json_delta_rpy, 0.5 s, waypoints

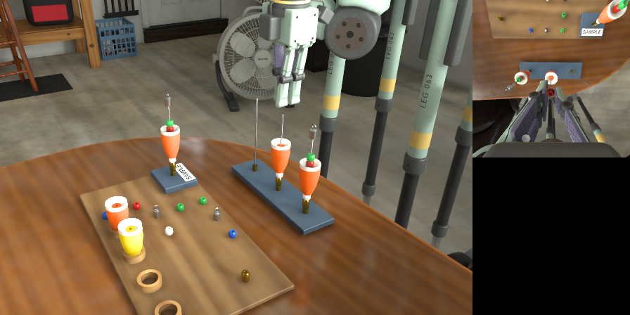R 505 95 974, 1 0 -100, -10 -99 0, 12. Base. Camera 1004 630 1258, -52 -70 -49, -80 59 1

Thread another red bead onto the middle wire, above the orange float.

{"arm": {"position": {"x": 0.0, "y": -0.3, "z": -23.2}, "rotation": {"roll": 0.1, "pitch": 0.2, "yaw": 0.1}, "grip": 0.09}, "base": {"forward": -0.7, "left": -0.2, "turn_left": 0.0}}
